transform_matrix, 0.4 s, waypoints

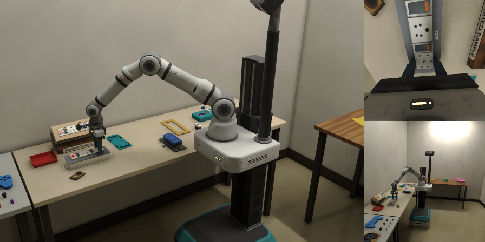R 584 -362 815, 1 -1 -100, 0 -100 1, 45. Base. Camera 1077 1235 1697, -49 -77 -41, -84 54 -1
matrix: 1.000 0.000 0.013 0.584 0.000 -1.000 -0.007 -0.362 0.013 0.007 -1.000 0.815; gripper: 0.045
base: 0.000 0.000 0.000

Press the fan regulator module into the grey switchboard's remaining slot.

matrix: 1.000 -0.009 0.000 0.584 -0.009 -1.000 -0.007 -0.361 0.000 0.007 -1.000 0.818; gripper: 0.060
